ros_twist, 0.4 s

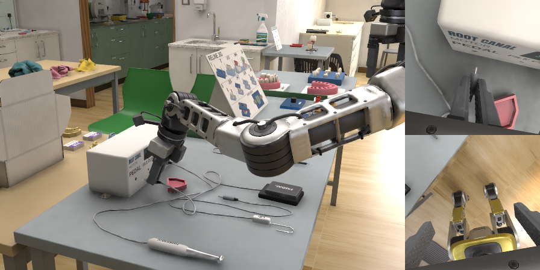R 278 -24 301, 0 0 -100, 0 -100 0, 110. L 503 531 48, 30 22 -93, 57 -82 0, 9. Camera -377 977 494, 79 -53 -32, -55 -83 1

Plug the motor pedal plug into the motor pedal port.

right_twist: {linear: {x: 0.000, y: 0.000, z: 0.000}, angular: {x: 0.00, y: 0.00, z: 0.00}}
right_gripper: {position: 0.110}
left_twist: {linear: {x: 0.015, y: 0.023, z: 0.002}, angular: {x: 0.00, y: 0.00, z: 0.00}}
left_gripper: {position: 0.000}
